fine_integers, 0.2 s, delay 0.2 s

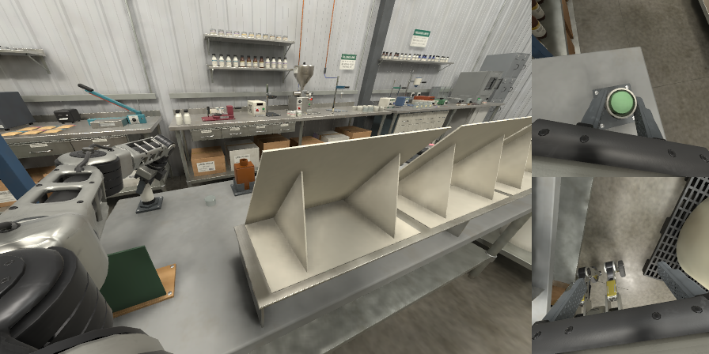R 401 -266 305, 0 0 -100, 0 -100 0, 110. L 293 793 87, -34 47 -81, 81 58 0, 41. Base. Camera 113 55 446, 70 54 -47, 61 -79 0
40075,-26589,30495,-31395,-47,18,11000,29325,79312,8747,-11727,-22768,-3764,4070,0,0,0

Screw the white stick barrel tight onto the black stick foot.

40035,-26565,30523,-31399,-47,9,11000,29287,79342,8738,-15210,-21049,-4876,3084,3,2,-1
